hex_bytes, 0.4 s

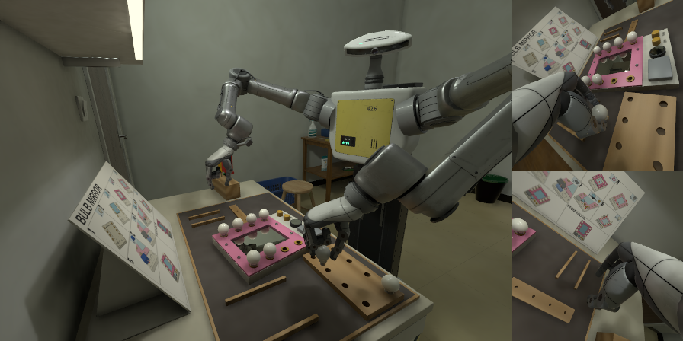R -155 306 836, 0 100 0, -90 0 -43, 25, tips 14 22 134, 16 79 135, 7 47 80, -11 43 71. L 136 334 442, 0 100 0, 94 0 -34, 14, tips 15 -30 134, 17 -73 135, 7 -48 68, -11 -45 61. Base. Camera 426, -1 29 96, 100 5 0

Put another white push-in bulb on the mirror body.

800800800800800800C15800800800800800800800800800800800800A46425825800800800FFF80D80E80D8017F380D8008008007F37E57F8800800800
